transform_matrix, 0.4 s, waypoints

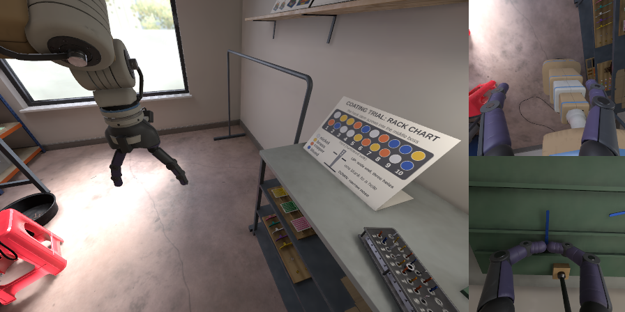R 98 -770 836, 0 -1 -100, 97 25 0, 0, tips 0 -9 130, 0 7 131. L 400 177 1058, 0 0 -100, 0 -100 0, 126, tips 0 75 146, 0 -74 147. Base. Head -2 36. Camera 112 -6 1335, 81 -2 -59, -3 -100 0
right matrix: -0.253 0.967 0.001 0.098 0.967 0.253 -0.007 -0.770 -0.007 -0.001 -1.000 0.836; gripper: 0.000; thumb: 0.000 -0.009 0.130; index: 0.000 0.007 0.131
left matrix: 1.000 0.000 -0.002 0.400 0.000 -1.000 0.002 0.177 -0.002 -0.002 -1.000 1.058; gripper: 0.126; thumb: 0.000 0.075 0.146; index: 0.000 -0.074 0.147
base: 0.000 0.000 0.000
head: -0.032 0.631

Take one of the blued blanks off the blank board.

right matrix: -0.323 0.946 0.028 0.103 0.946 0.322 0.023 -0.760 0.013 0.034 -0.999 0.861; thumb: 0.000 -0.003 0.127; index: 0.000 0.000 0.125
left matrix: 1.000 0.000 -0.001 0.400 0.000 -1.000 0.001 0.177 -0.001 -0.001 -1.000 1.058
